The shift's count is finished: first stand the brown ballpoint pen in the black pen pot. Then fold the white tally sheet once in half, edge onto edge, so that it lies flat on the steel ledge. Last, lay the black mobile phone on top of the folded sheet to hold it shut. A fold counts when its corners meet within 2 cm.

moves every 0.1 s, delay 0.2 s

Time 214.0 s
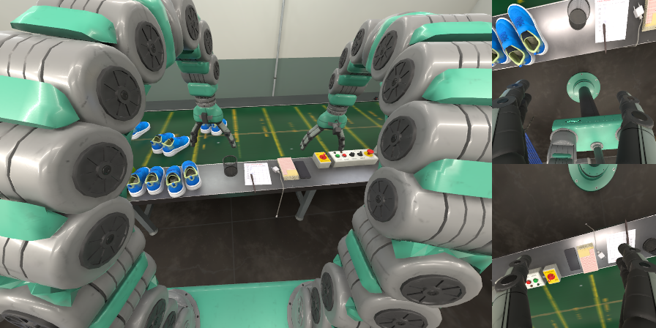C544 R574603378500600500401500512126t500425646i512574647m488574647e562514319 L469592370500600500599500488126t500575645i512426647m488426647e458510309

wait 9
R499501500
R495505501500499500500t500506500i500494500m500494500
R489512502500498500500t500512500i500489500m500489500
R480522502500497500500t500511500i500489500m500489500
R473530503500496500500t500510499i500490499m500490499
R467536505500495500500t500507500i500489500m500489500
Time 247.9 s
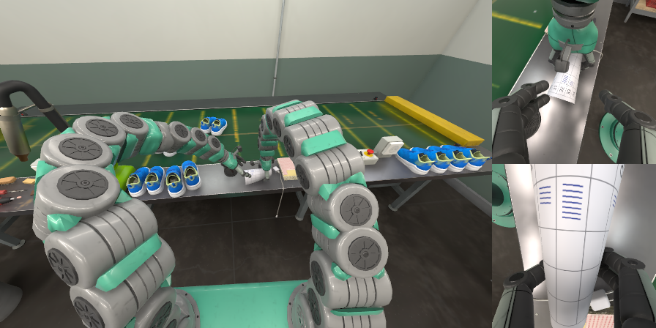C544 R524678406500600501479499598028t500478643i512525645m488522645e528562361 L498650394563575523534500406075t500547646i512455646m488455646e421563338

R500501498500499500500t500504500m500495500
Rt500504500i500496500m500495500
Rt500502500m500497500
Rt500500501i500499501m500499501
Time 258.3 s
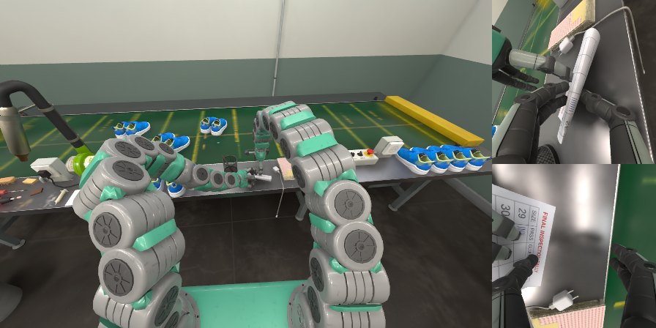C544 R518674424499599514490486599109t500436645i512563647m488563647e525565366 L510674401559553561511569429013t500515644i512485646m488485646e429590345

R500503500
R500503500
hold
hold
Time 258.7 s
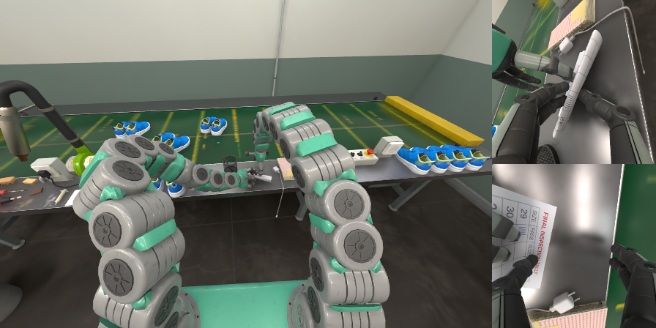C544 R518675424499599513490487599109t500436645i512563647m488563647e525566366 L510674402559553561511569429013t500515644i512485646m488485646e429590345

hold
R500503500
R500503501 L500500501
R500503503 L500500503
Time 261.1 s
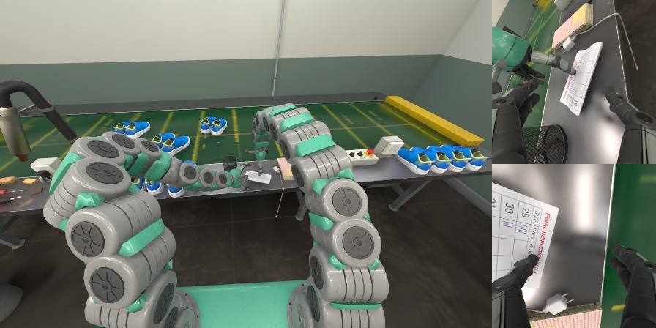C544 R518675427499599512490488599109t500436646i512563647m488563647e526568369 L502667396559555559509569428108t500564645i512438647m488438647e420582339

L522515491489516504500t500490504
Rt500504500 L526523492490515505500
L521526492491512504500t500495502
L513527492494508503500
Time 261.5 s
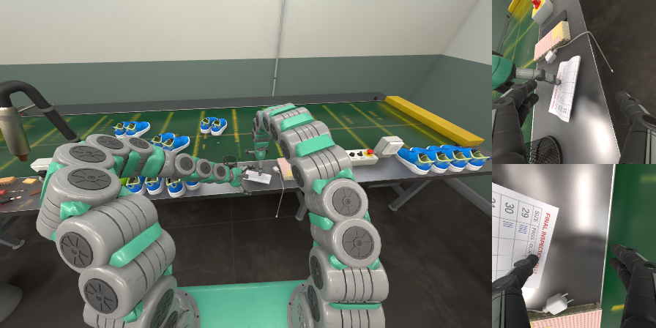C544 R518675427499599512490488599109t500436646i512563647m488563647e526568369 L506667389566565538490558419115t500570644i512437647m488437647e418581338

L506528492497504501500
Rt500503501 L500525495t500499500
R500503500 L498520495
L498513494
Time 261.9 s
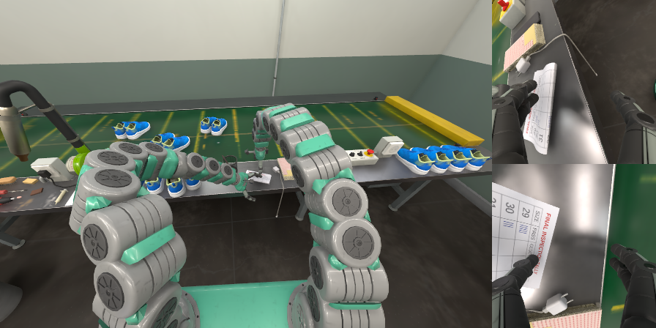C544 R518675427499599513490487599109t500437645i512563647m488563647e526568369 L512678385568570523477550417111t500565646i512437647m488437647e424589342

Rt500503501 L498508494
Rt500503501 L499504496
Lm500502500
R501503499
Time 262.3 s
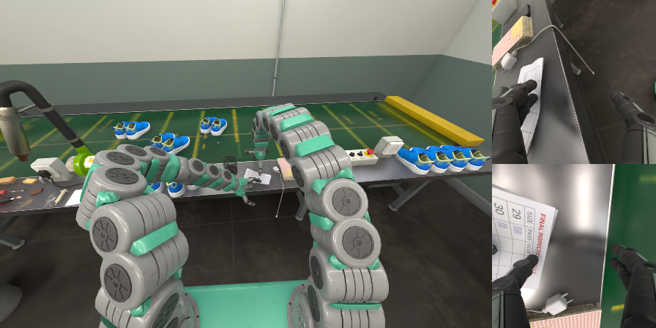C544 R518675428499599513490487599109t500436645i512563647m488563647e526568369 L511684383568570524477550417111t500564646i512437647m488435647e424594343

Lm500504501
Lm500505501
Rt500501501i500501500m500501500
R502498499t500495501i500507500m500507500 Lm500505501
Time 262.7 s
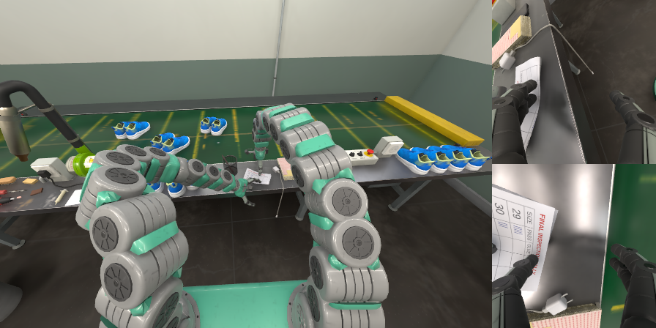C544 R518675428499599513490487599109t500436645i512563647m488563647e526568369 L511685383567570524477550417111t500564646i512437647m488434646e423594343

R505490499t500491501i500513499m500512499 Lm500505501
R511480498t500485497i500516496m500516496 Lm500505501
R517472497t500482492i500517492m500517492
R528473497499501500500t500484491i500513493m500513493
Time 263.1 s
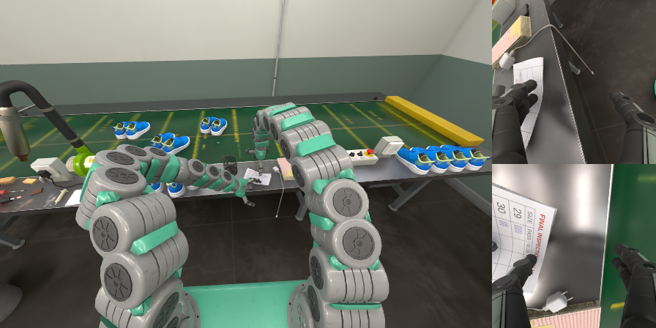C544 R518674428499599513490487599121t500432646i512570646m488569646e527567368 L511685383567570524477550417110t500564646i512437647m488436646e423594343

R539479498498501500500
R549489498497501500500
R553496496496501499500m500502499
R555500495495501499500
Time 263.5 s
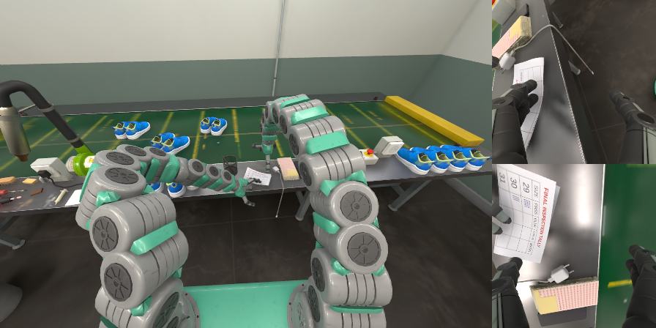C544 R529664426499599512491487599126t500413638i512586639m488586639e534559365 L511685383568570524477550417110t500564646i512437647m488437646e423594343

R556501495495501499500
R556502496496501499500
R556502496496501499500
R552505496496500500500
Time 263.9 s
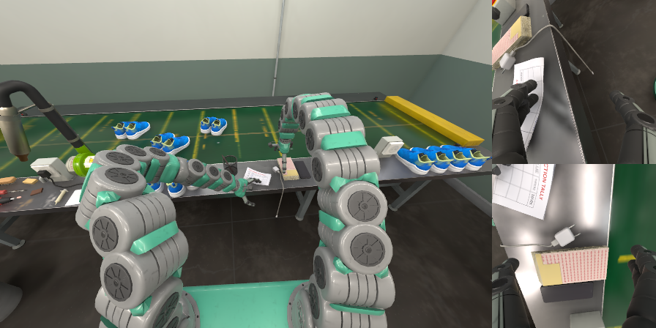C544 R551663424499600506492493599126t500411637i512587639m488587639e550558367 L511685383568570524477550417110t500564646i512437647m488437646e423594343

R547510496496500500500
R540516497
R531521498499501499500
R522521498
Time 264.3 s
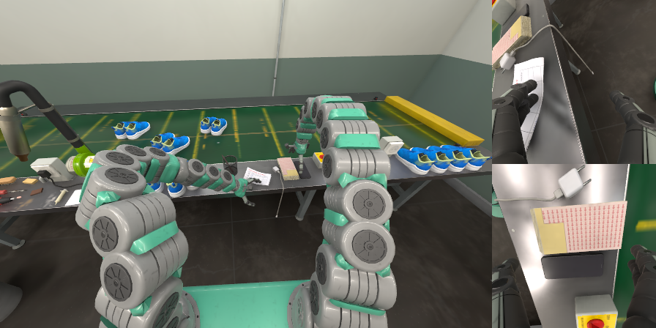C544 R573665422499600501493499600126t500411637i512587639m488587639e566561369 L511685383568570524477550417110t500564646i512437647m488437646e423594343

R514517499500500499500
R508509500
R503504500
Lm500504502
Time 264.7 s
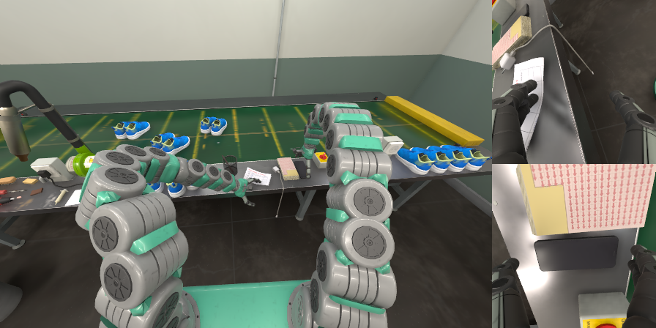C544 R583673421500600500493500600126t500411637i512587639m488587639e573567371 L511685383568570524477550417110t500564646i512437647m488437646e423594343

hold
hold
R500503500
R501508501500499500500 Lm500505501
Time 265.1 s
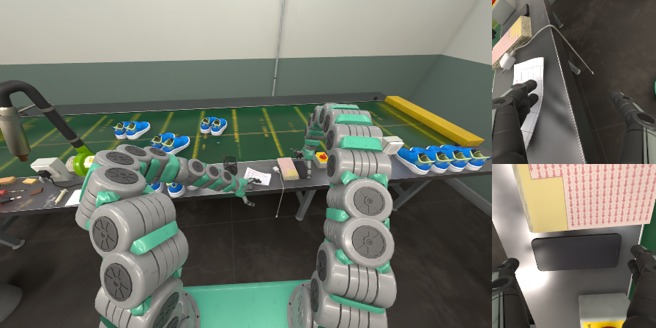C544 R584674421500600500493500600126t500411637i512587639m488587639e574567371 L511685383568570524477550417110t500564646i512437647m488437647e423594343

R501512501
R501513501
R500509500
R500504500 Lm500505500
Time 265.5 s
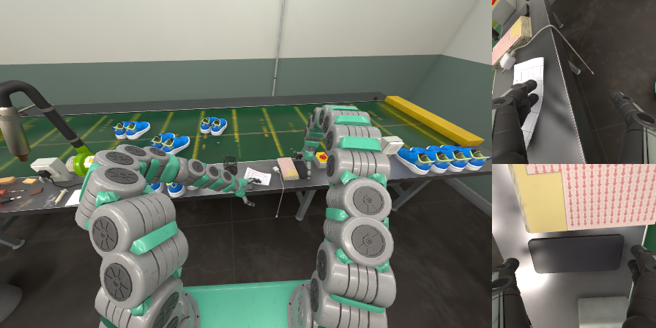C544 R584677421500600500492500600126t500411637i512587639m488587639e574569372 L511685383568570524477551417110t500564646i512437647m488437647e423594343

hold
hold
hold
Rt500505504i500494504m500494504 Lm500504501
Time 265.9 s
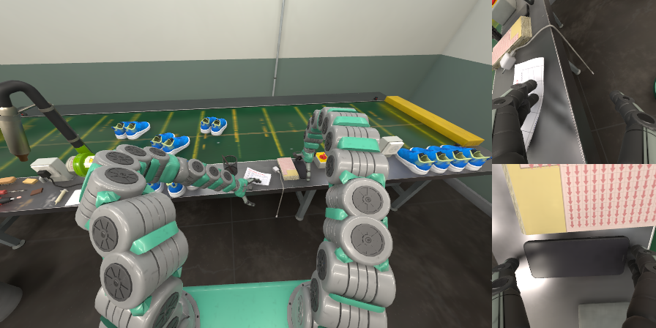C544 R584679421500600500492500600126t500411637i512587639m488587639e574571372 L511685383568570524477551417110t500564646i512437647m488437647e423594343

hold
Rt500506504i500494504m500494504
Rt500507504i500493504m500494504
Ri500493504m500493504 Lm500504501
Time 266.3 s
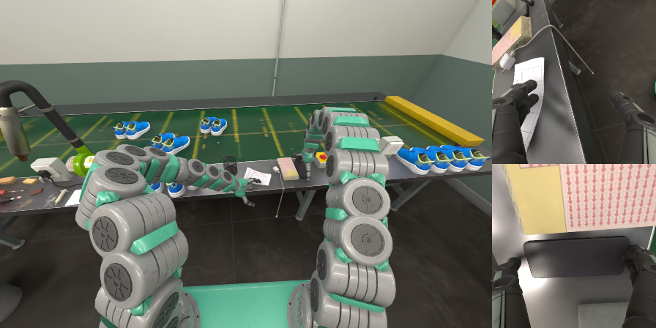C544 R584679422500600500492500600126t500414639i512584641m488584641e574571372 L511685383568570524477551417110t500564646i512437647m488437646e423594343

R500501500t500505503i500493504m500492504
Rt500505503i500493504m500492504
Ri500492503m500492503
Rt500505503i500491503m500497501
